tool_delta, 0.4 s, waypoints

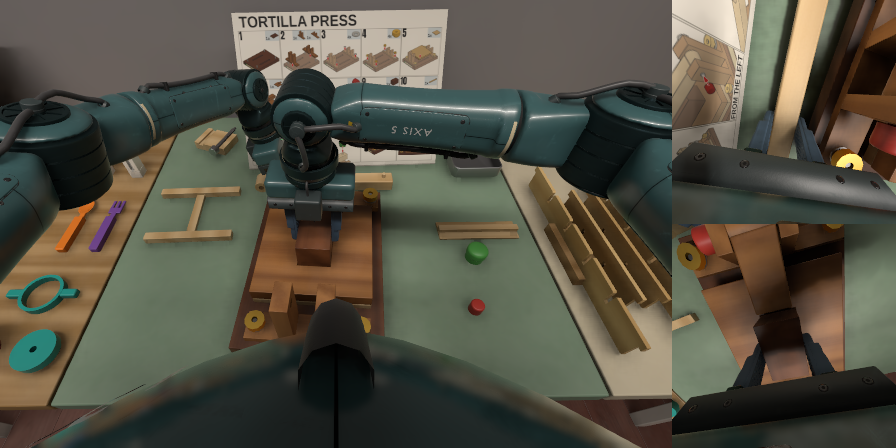R -31 399 311, 0 100 0, 100 0 -6, 49. L -96 483 510, 25 97 -1, 2 -1 -100, 29. Base. Head 0 51. Camera 502, 0 78 63, 100 0 0

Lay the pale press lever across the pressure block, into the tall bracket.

R500500505500500500490 L500500500500500500471 B500500500
